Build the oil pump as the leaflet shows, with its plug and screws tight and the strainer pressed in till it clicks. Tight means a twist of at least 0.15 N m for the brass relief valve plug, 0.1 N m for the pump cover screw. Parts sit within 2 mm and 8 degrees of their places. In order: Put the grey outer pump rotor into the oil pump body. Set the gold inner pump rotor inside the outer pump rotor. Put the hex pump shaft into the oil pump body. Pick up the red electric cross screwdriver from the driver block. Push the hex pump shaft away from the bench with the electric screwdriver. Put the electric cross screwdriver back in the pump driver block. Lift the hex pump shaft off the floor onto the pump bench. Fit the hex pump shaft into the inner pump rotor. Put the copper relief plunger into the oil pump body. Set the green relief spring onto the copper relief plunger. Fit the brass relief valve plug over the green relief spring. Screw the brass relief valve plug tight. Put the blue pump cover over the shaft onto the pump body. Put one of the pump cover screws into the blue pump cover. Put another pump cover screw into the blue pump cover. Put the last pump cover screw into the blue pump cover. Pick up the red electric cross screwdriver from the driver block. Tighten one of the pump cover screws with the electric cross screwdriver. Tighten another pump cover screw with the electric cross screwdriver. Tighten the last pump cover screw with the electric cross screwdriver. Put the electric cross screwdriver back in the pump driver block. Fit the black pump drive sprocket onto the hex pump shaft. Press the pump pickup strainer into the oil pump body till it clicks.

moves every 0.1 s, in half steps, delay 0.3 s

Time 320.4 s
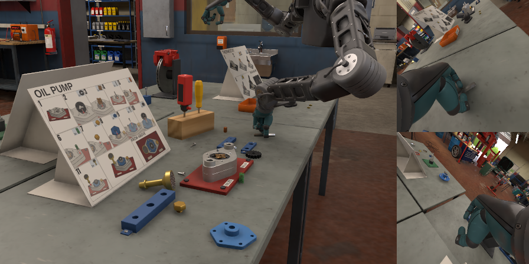C517 R518506722500600500400500505013t517527607i517567608m506543574r490541566e614504752 L563603584500600500503500400005t517468606i518439608m506457575r490460566e601529484

Lt501500500i500501500
Lt500499499i500502499m500500499r500500499
Lt501498498i501503498m500500497r500500497
Lt500498498
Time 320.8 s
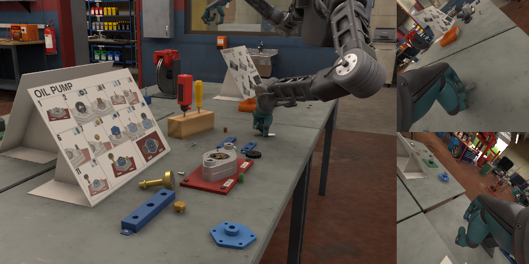C517 R518506722500600500400500505013t517527607i517567608m506543574r490541566e614504752 L563603584500600500503500400001t517466607i518443608m506457575r490460566e601529484

Lt500496498i501504498m500500497r500500497
L500496500t500497499m500500497r500500497
L500492500m500500497
L500488500t500497499i500504499m500500497r500499498
L500488500t500496498m500500497r500499498
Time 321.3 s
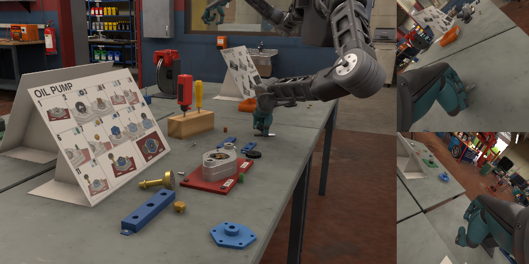C517 R518506722500600500400500505013t517527607i517567608m506543574r490541566e614504752 L563603584500600500503500400000t518465605i519444607m507457571r490460563e601529484

Lt501495498i501505498m500500497r500499498
Lt501494498i501506497m500500497r500499497
Lm500500497
Lm500499498r500499498
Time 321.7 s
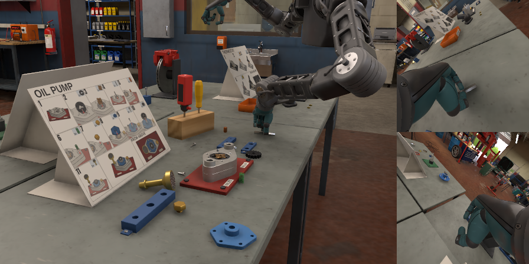C517 R518506722500600500400500505013t517527607i517567608m506543574r490541566e614504752 L563601584500600500503500400000t517465606i519445608m507457567r490459560e601529483

Lm500499498r500499498
L500494500
L500486500
L500476500
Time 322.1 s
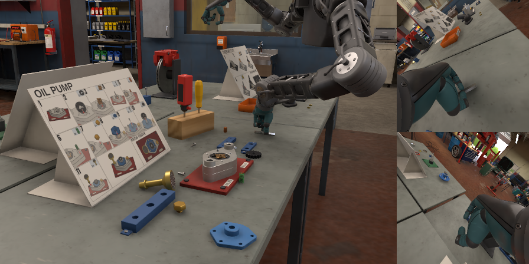C517 R518506722500600500400500505013t517527607i517567608m506543574r490541566e614504752 L563601584500600500503500400000t518465606i519445608m507456564r490458557e601529483

L500468500
L500464500
L498464498
L488470492500496500500
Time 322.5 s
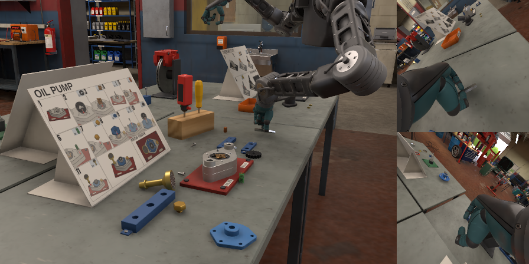C517 R518506722500600500400500505013t517527607i517567608m506543574r490541566e614504752 L563598584500600500503500400000t518465606i519445608m507456563r490457556e600528482

L476478482500492498500
L462488468500486498500
L448494456502480498500
L444500450502478498500
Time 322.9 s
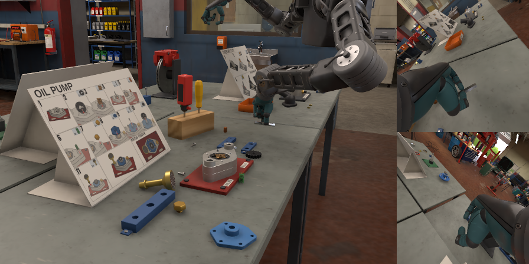C517 R518506722500600500400500505013t517527607i517567608m506543574r490541566e614504752 L562591583500600500505500400000t518465606i519445608m507456563r490457556e599525481

L442500450500478498500
L442500452500478498500
L442500452500476498500
L442500450500476498500
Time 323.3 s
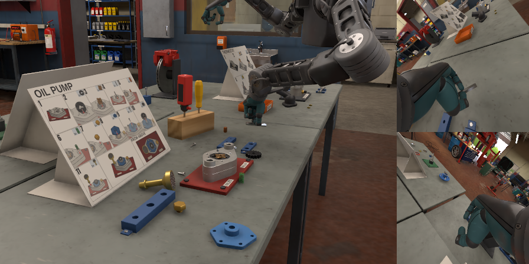C517 R518506722500600500400500505013t517527607i517567608m506543574r490541566e614504752 L552590575502600501518501402000t518465606i519445608m507456563r490457556e598518477

L442500450502478498500
L442500450502478498500
L442500450500478498500
L444500450500478498500
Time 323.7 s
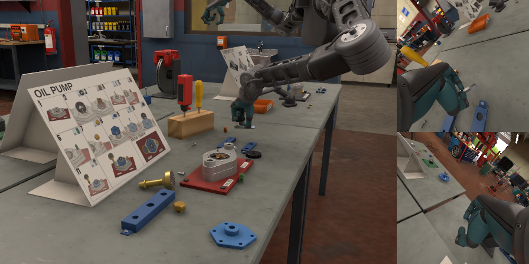C517 R518506722500600500400500505013t517527607i517567608m506543574r490541566e614504752 L540590565503600501534500406000t518465606i519445608m507456563r490457556e598513475

L442500452502478498500
L444502452502478498500
L448504456500480498500
L466512470500486500500
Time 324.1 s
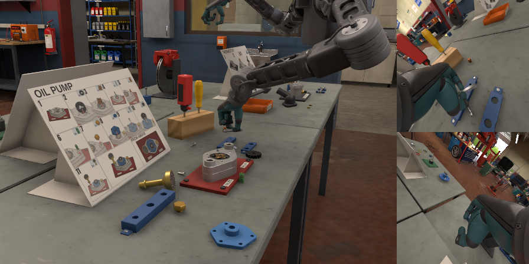C517 R518506722500600500400500505013t517527607i517567608m506543574r490541566e614504752 L530590556505600503546500411000t518465606i519445608m507456563r490457556e597510474

L484518486500492500500
L496524496
L500522500
L500516500
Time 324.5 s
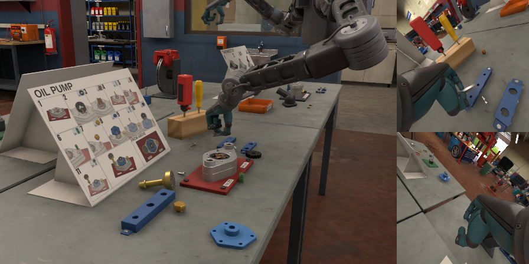C517 R518506722500600500400500505013t517527607i517567608m506543574r490541566e614504752 L520592547505600504558500418000t518465606i519445608m507456563r490457556e596510474

L500512500
hold
hold
L500500500
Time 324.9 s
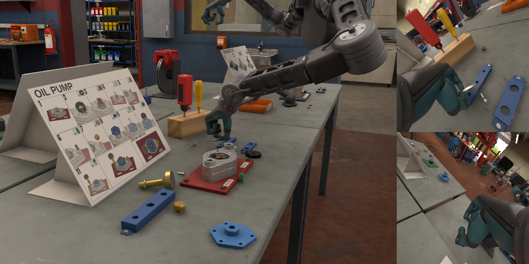C517 R518506722500600500400500505013t517527607i517567608m506543574r490541566e614504752 L520596547506600504558500419000t518465606i519445608m507456563r490457556e596513475

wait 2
L502500500
L504504498
L504506498
L504510498
L502508500
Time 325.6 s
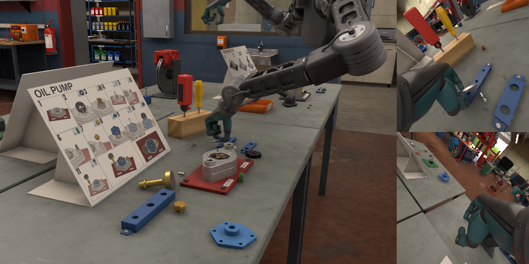C517 R518506722500600500400500505013t517527607i517567608m506543574r490541566e614504752 L520596547506600504558500419000t518465606i519445608m507456563r490457556e596514475

L500508500
L500506500
L500506500
L500506500
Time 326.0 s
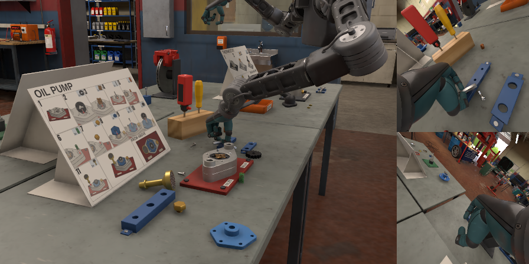C517 R518506722500600500400500505013t517527607i517567608m506543574r490541566e614504752 L521598547506600504558500419000t518465606i519445608m507456563r490457556e596514475

L500506500
L498506500
L500506500
L500500500
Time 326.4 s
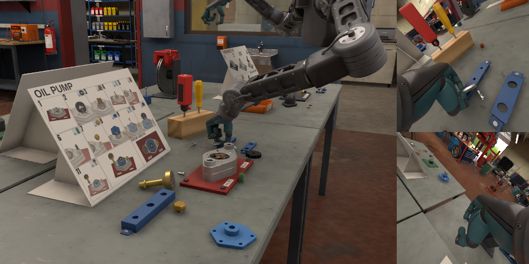C517 R518506722500600500400500505013t517527607i517567608m506543574r490541566e614504752 L521599547506600504558500419000t518465606i519445608m507456563r490457556e596515476

hold
hold
hold
hold
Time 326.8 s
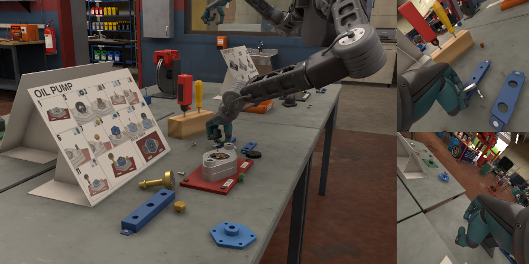C517 R518506722500600500400500505013t517527607i517567608m506543574r490541566e614504752 L520600547506600504558500419000t518465606i519445608m507456563r490457556e596515476

hold
Lt500495498m500499500
Lt500498499i501503498
Lt500501500i500499500m500501500
Lt500503500i500497500m500501500
Lt500505502i499495500
Lt500508502i499491500m500500504r500501503
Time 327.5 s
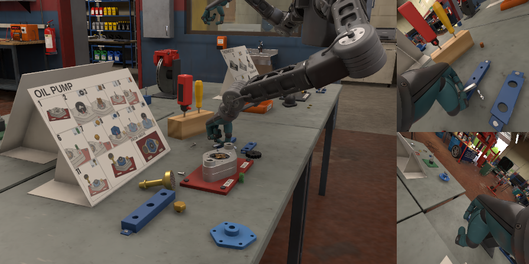C517 R518506722500600500400500505013t517527607i517567608m506543574r490541566e614504752 L520600547506600504558500419000t518465606i519445608m507455563r490457556e596515476

Lt500503500i499493500m500500506r500502506
Lm500501507r500503507
Lt500498499i500499500m500500506r500502506
L500496500t500499499m500500505r500500504
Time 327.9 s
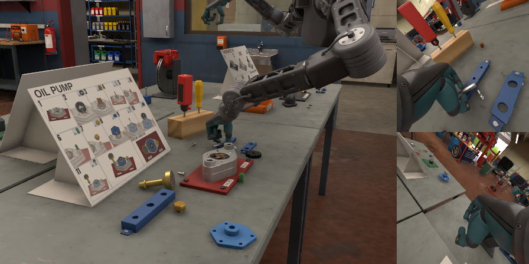C517 R518506722500600500400500505013t517527607i517567608m506543574r490541566e614504752 L521600547506600504558500419010t518472608i518438608m507456565r490458557e596515476

L500492500r500500503
L500484500
L500476500m499500501r500500501
L500468500
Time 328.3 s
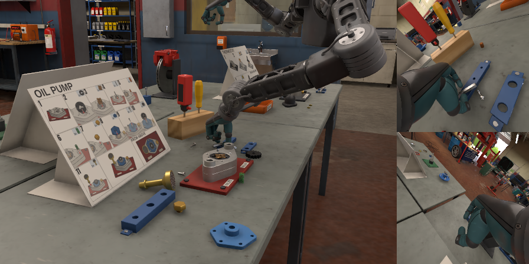C517 R518506722500600500400500505013t517527607i517567608m506543574r490541566e614504752 L521599547506600504558500419010t518471607i518436608m507456573r490460564e596515476

L500466500m500500501
L500472500
L500478500
L500488500
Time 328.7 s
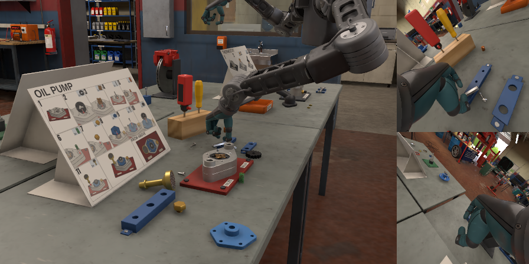C517 R518506722500600500400500505013t517527607i517567608m506543574r490541566e614504752 L521594547505600504558500419009t518471606i518436608m506456574r490460566e596512475

hold
hold
L500500500
Lt500501502i499498503
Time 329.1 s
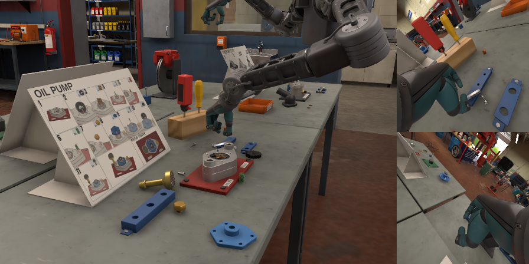C517 R518506722500600500400500505013t517527607i517567608m506543574r490541566e614504752 L521591547506600504558500419009t518471606i518436608m506456574r490460566e596509473

Lt500509511i497488512
Lt501522518i497473517
Lt500534514i498465511
Lt500529507i501476504
Lt498519500i501486499
Lt497509498
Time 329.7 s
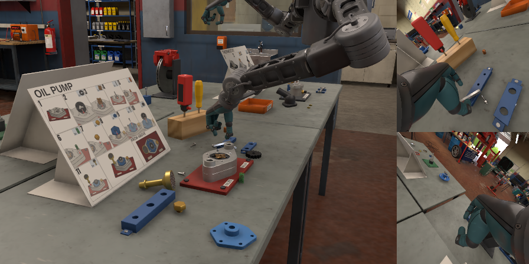C517 R518506722500600500400500505013t517527607i517567608m506543574r490541566e614504752 L521591547506600504558500419034t518485621i514415624m506456574r490460566e596509473

hold
hold
hold
L494498496502498490500t500485502i500509501
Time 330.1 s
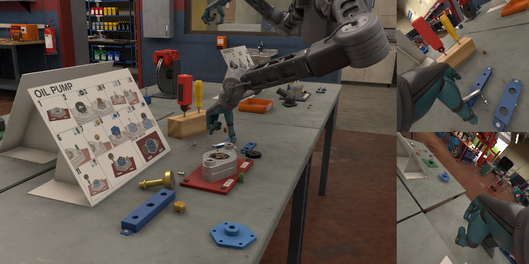C517 R518506722500600500400500505013t517527607i517567608m506543574r490541566e614504752 L521591547506600504558500419069t516510623i515396624m506456574r490460566e596509473

L486498494502496478500t500482502i500512501
L476496490504492466500t500484501i500511500
L474494488506490458500t500489500
L470494486506490452500t500488500i500508499
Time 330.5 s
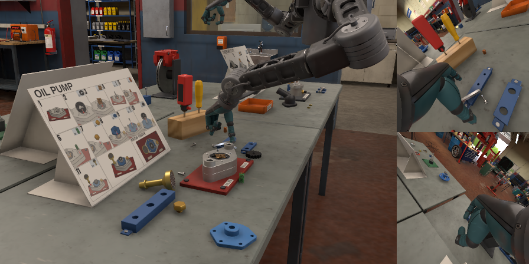C517 R518506722500600500400500505013t517527607i517567608m506543574r490541566e614504752 L521591547508600504558499419066t515509623i515399625m506456574r490460566e596510474

L470494486506490450500t500493500i500512500
L468494486506490448500t500495500i500512500
L470496486506490448500t500497500i500505500
L472498486506490452500i500503500
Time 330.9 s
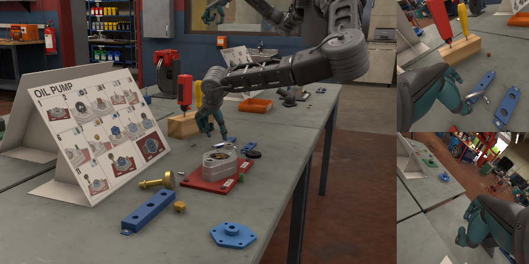C517 R518506721500600500400500505013t517527607i517567608m506543574r490541566e614504752 L516589544538592510561483422037t515487625i515414625m506456574r490460566e589518479

L476502488506490458500t500499500i500504500
L484508490504494470500t501491498i501513498m500500498r500500498
L492516496502498482500t500495499i500505499m500500499r499500500
L498520498t501482497i501515497m500500498r500500498
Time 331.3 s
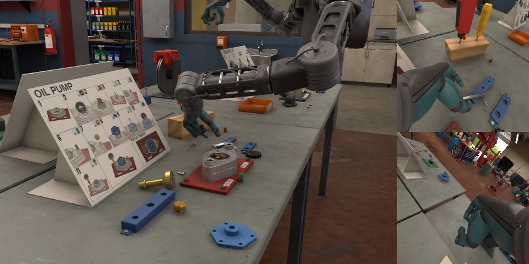C517 R518506722500600500400500505013t517527607i517567608m506543574r490541566e614504752 L511588542566573518558466425029t515484625i515423625m506456574r490460566e577526488

L500520498t499494501i499501501m500500501r500500501
L498516498t499500501
L498512500t499502502i499499502
Lt501491498i501510498m500500499
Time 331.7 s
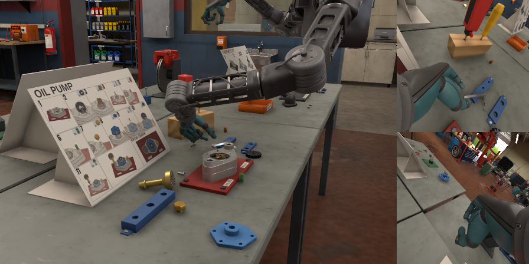C517 R518506722500600500400500505013t517527607i517567608m506543574r490541566e614504752 L510590541574565520555461426011t516472623i516435624m507456573r490460564e571528494

L500502500t503475492i504524492m500500497r500500497
Lt499500500i500499500m500500501r500500501
Lt499508502r500500501
hold
